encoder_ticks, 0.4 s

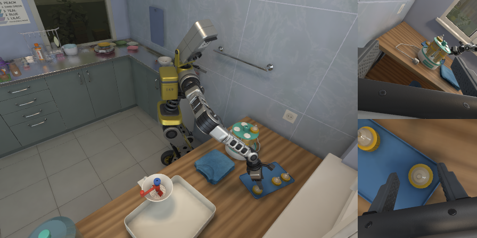R joints 33 97 -72 88 -103 25 37, 357 -635 91, 44 -25 -87, -50 -87 0, 58. L joints -20 11 66 131 -60 97 -28, 251 307 305, 62 -78 -7, -70 -60 40, 110. Torso joints 393. Base. Camera -206 -1149 988, 15 77 -62, 99 -16 3
2424,3154,1233,3050,875,2333,2465,58,1824,2175,2794,3541,1364,3151,1733,110,393,0,0,2048

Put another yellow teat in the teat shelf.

2395,3080,1208,2984,817,2282,2512,58,1824,2175,2794,3541,1364,3151,1733,110,393,0,0,2048
